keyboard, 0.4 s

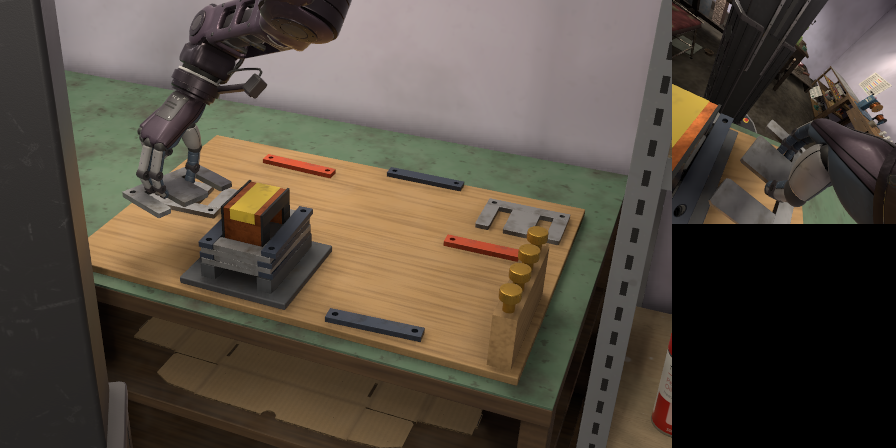R -205 591 1097, 0 100 0, -70 0 -71, 34, tips 12 16 104, 19 62 105, 6 62 105, -8 36 47, -18 35 42. Base. Camera 700, 1 51 86, 100 -1 0

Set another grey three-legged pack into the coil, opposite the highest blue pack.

> d23 f14 s13 q18 x14
